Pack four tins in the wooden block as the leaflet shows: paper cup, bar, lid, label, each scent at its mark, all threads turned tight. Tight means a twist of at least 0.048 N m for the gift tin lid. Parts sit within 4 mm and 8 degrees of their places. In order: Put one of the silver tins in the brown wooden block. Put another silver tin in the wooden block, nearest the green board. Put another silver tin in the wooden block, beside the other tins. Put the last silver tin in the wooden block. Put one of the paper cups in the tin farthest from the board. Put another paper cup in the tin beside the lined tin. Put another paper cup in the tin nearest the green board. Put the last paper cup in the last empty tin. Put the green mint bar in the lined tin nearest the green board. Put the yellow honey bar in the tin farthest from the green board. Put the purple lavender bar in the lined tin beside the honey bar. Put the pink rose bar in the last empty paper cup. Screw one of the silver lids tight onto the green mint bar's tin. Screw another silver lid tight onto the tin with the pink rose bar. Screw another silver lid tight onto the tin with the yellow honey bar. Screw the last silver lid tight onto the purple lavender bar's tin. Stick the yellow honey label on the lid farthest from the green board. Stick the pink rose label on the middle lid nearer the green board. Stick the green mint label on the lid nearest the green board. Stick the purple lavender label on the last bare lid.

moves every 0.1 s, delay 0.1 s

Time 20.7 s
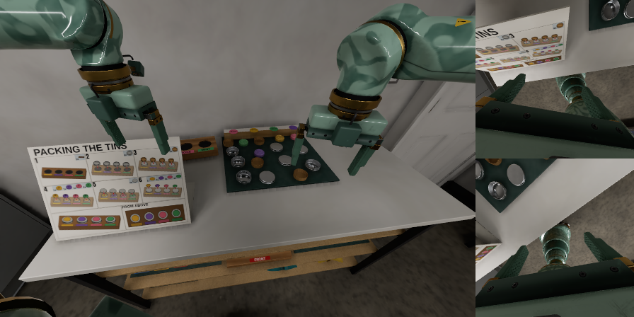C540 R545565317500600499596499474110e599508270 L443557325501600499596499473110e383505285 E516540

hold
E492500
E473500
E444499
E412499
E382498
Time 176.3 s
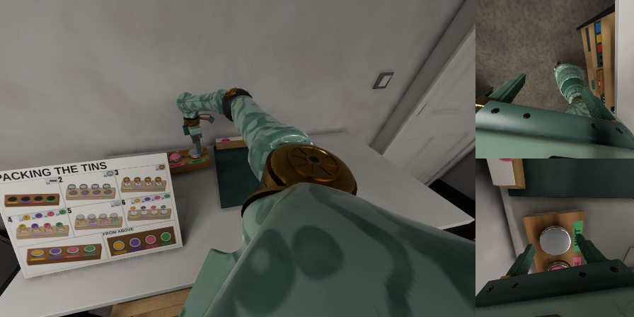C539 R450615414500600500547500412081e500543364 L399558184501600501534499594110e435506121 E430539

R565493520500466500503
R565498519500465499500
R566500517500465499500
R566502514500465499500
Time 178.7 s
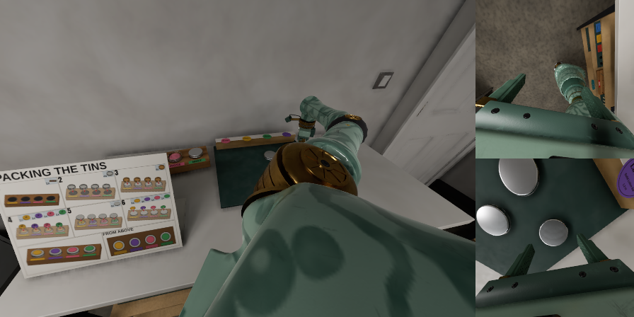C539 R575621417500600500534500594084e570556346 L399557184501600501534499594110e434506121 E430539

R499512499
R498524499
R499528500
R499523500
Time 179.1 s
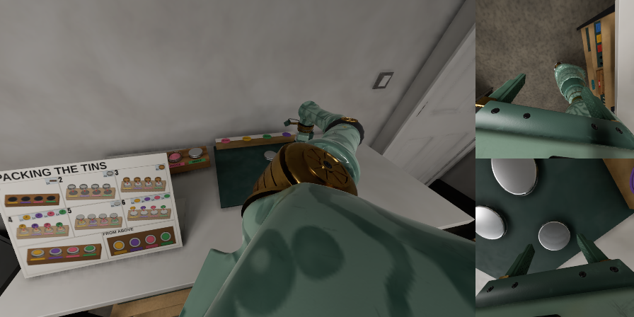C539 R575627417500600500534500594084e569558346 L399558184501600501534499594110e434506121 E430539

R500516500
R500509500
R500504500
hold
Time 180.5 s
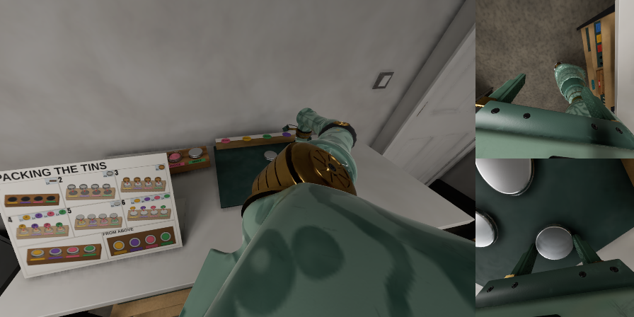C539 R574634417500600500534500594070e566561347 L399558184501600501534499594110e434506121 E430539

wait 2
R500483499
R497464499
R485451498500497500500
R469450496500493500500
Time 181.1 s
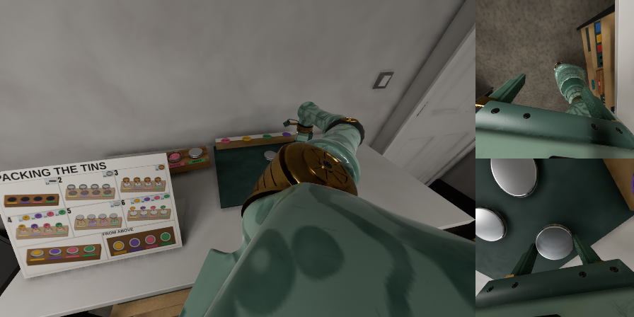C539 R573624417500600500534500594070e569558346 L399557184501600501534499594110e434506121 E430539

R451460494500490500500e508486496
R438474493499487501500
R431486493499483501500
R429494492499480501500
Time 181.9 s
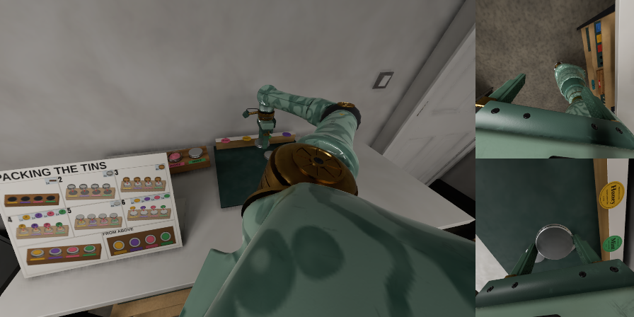C539 R523609411501600500483500599070e565549350 L399557184501600501534499594110e434506121 E430539

R430499492500464501500e464495521
R429499492500460500500e459492521
R429499492501456500500e456492519
R430499492501454501500e452491517
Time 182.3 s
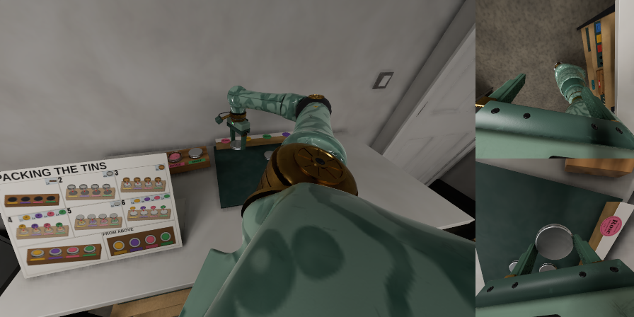C539 R494609408501600500435501576070e550547359 L399558184501600501534499594110e434506121 E430539

R432501492500452501500
R433502492500450501500
R436506493501448501500
R441509493501449501500
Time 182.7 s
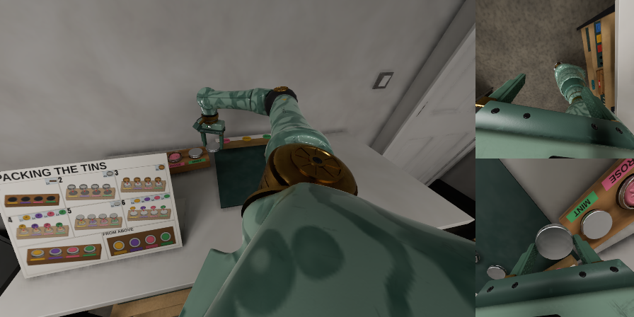C539 R466610404500600499401501515070e528544365 L399558184501600501534499594110e434506121 E430539

R453512494501457501500e455502500
R467512496501468501500e467502498
R483507499501482501500
hold
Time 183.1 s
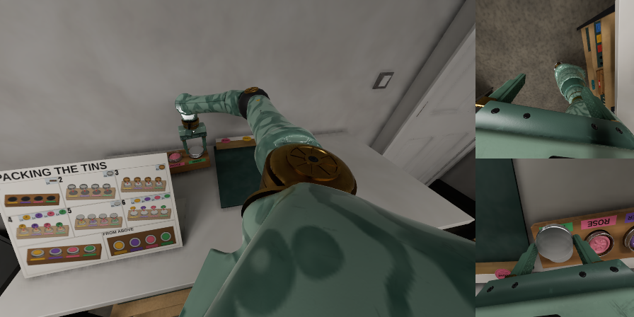C539 R448615402500600500409500460070e509544365 L399558184501600501534499594110e435506121 E430539

R501500501
hold
hold
hold
hold
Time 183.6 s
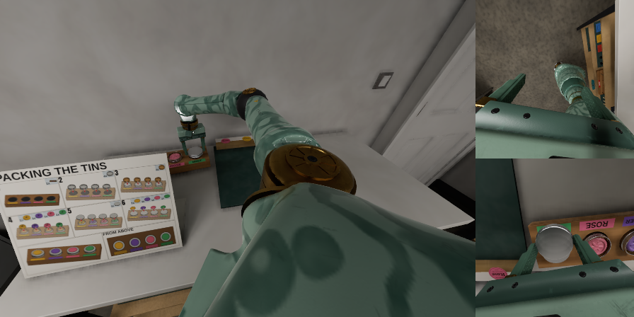C539 R448615402500600500409500458070e508545365 L399558184501600501534499594110e434506121 E430539

R501499501
hold
hold
hold
B502501500
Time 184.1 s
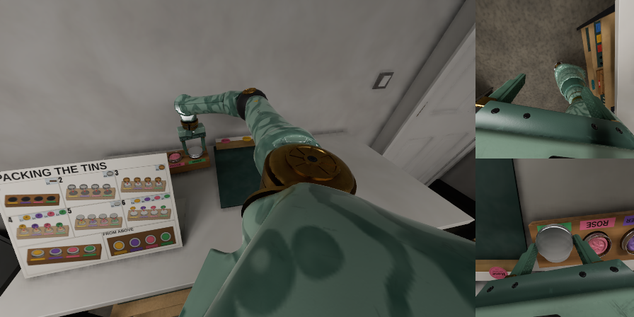C539 R448615403500600500409500458070e508545365 L399558184501600501534499594110e434506121 E430539

B506504502
B513507504
R499500499 B518510506
B522513507
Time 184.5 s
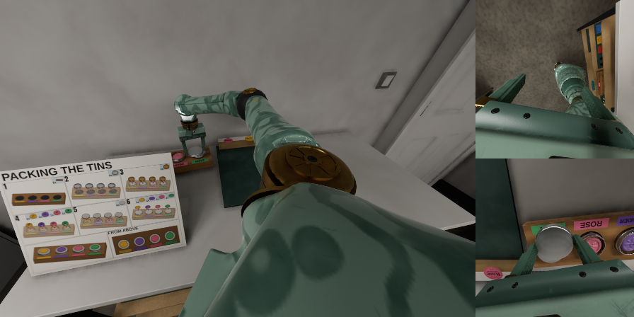C539 R447615403499600500409499458070e509545365 L399558184500600501534499594110e435506121 E430539

B524514508
B522513507
B519511506
B513508504
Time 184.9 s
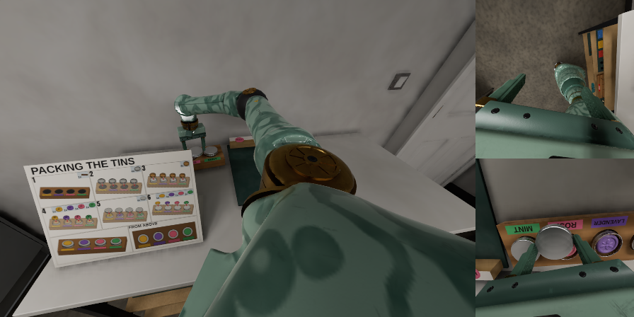C539 R448615403500600500409500458070e510545366 L399558184501600501534499594110e436506121 E430539

B507504502
hold
hold
hold
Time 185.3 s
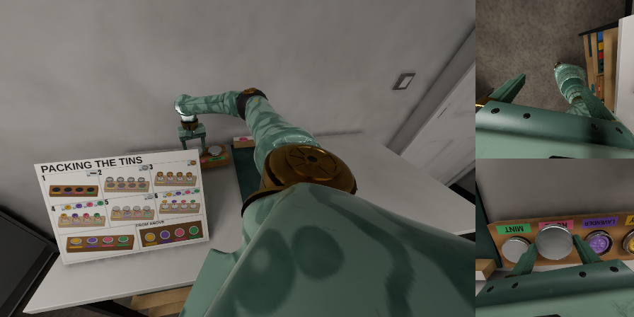C539 R448615403500600500409500458070e508545365 L399558184501600501534499594110e434506121 E430539

hold
hold
hold
hold
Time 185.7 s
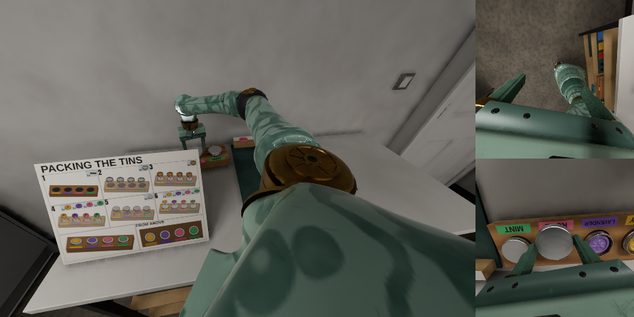C539 R448615403500600500409500458070e508545365 L399558184501600501534499594110e434506121 E430539

hold
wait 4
R500499499
hold
hold
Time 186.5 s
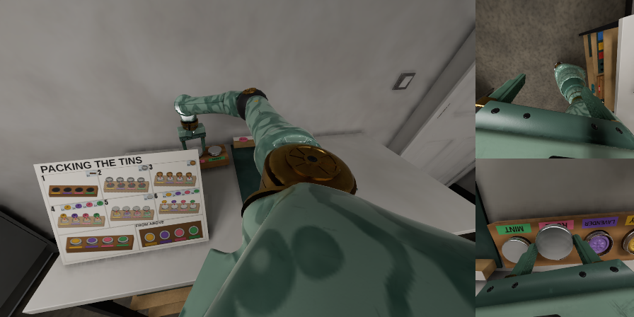C539 R448615402500600500409500458070e508545365 L399558184501600501534499594110e434506121 E430539

hold
hold
R500500500
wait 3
R496503509
R492507518
R491509520
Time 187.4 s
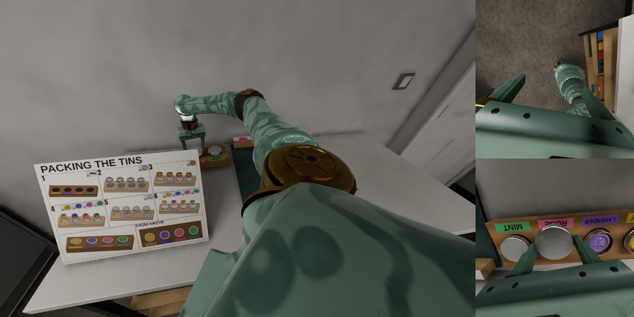C539 R447616405500600500409500458070e506545365 L399558184501600501534499594110e434506121 E430539

R492508517
R495508510
R498509504
R501509500
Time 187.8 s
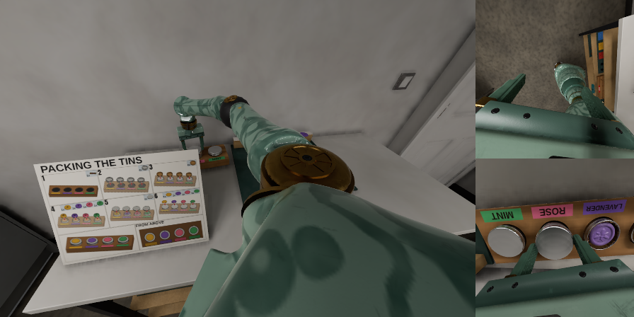C539 R444620411500600500409500458070e496549363 L399558184501600501534499594110e434506121 E430539

R501508498
R501507499
R500506500
hold
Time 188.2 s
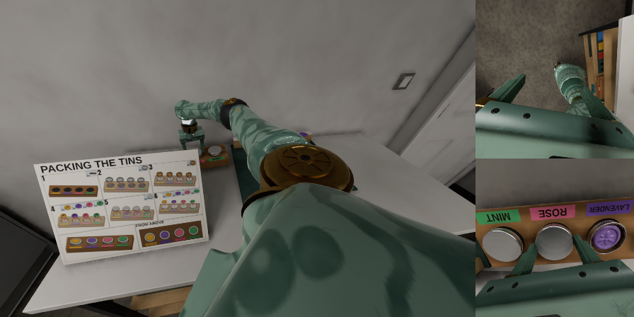C539 R444623411500600500409500458071e495550362 L399558184501600501534499594110e434506121 E430539

hold
hold
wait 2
R500502499e503506501
Re505511500
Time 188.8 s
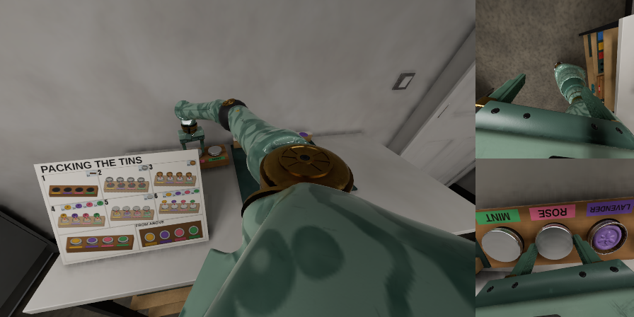C539 R444623411500600500409500458070e494551362 L399558184501600501534499594110e434506121 E430539

Re504514500
Re502514499
Re502512499
R501503500e501513499
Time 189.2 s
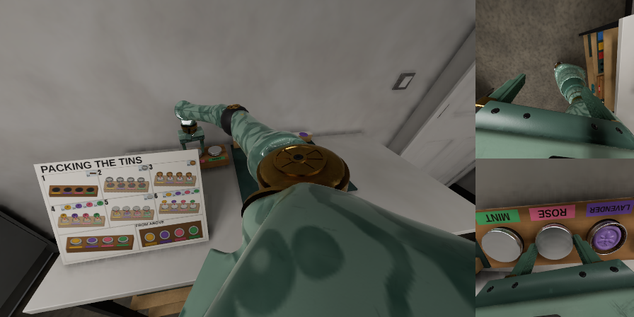C539 R444623411500600500409500458070e496556362 L399558184501600501534499594110e434506121 E430539

R501503499e501515498
R501503499499500500500e499515496
Re498514496
Re498514496
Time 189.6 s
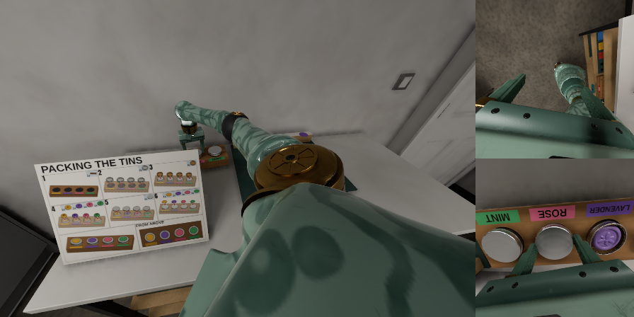C539 R444623411500600500409500458070e496561361 L399558184501600501534499594110e434506121 E430539

R501504499e497514495
Re496514494
Re495515494
Re494515494
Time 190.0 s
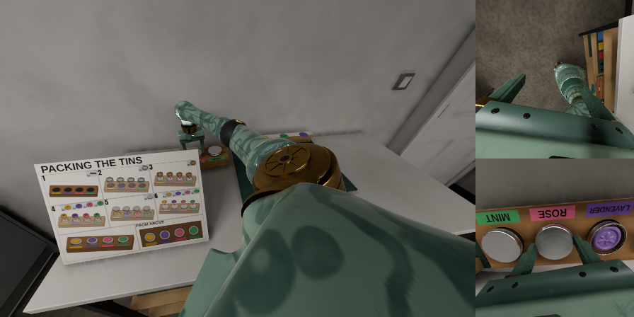C539 R444623411500600501409500458070e494566359 L399558184501600501534499594110e434506121 E430539

R501505499e493514493
R501505498e492513492
Re490513491
Re489512491
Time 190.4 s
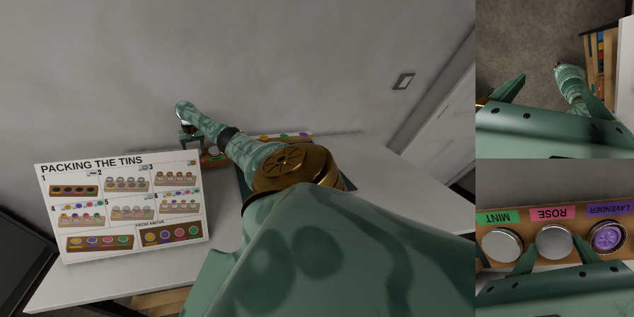C539 R444623411500600501409500458070e492571357 L399558184501600501534499594110e434506121 E430539

Re488510491
Re488509491
R501506498e487508491
R500506497498499500500e487506491
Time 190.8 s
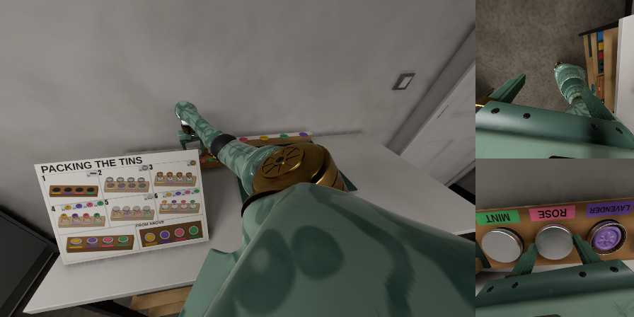C539 R444623411500600501409500459070e487574353 L399558184501600501534499594110e434506121 E430539

Re486504491
Re486503490
R500506497499506500500e487503491
R500506497499527500500e490502492
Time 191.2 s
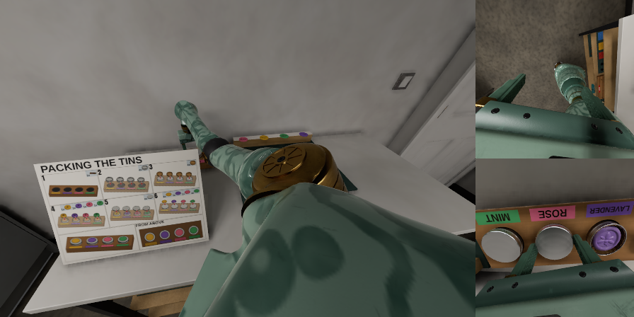C539 R444622412500600501409500458070e481575350 L399558184501600501534499594110e434506121 E430539

R501507497498547500500e493502494
R501507497498556500500
R500507497498557499500
R500507497498557499500
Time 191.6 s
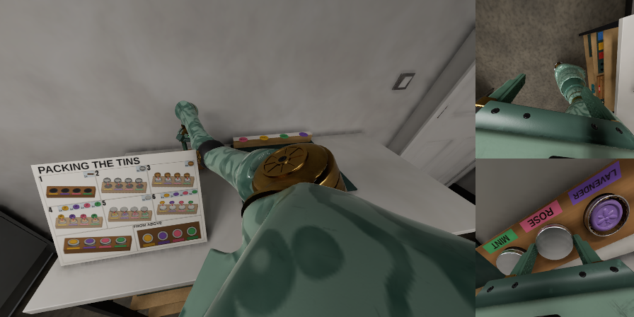C539 R444622412499600501401499512071e478575347 L399558184501600501534499594110e434506121 E430539

R500508497499557499500
R500508496499557499500
R500508496498557499500
R499508496498557499500
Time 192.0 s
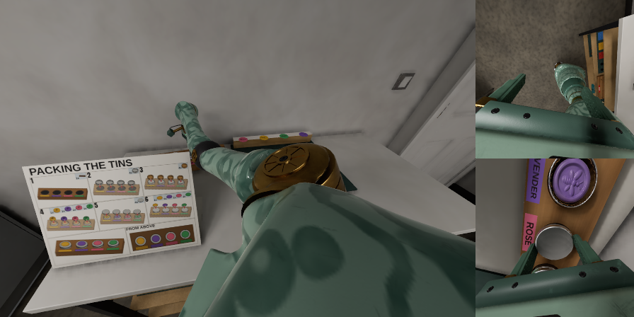C539 R445623412500600502441498581070e475575346 L399558184501600501534499594110e434506121 E430539

R499508496498557499500
R499508496498557500500
R499508496498557500500
R498508496498557499500
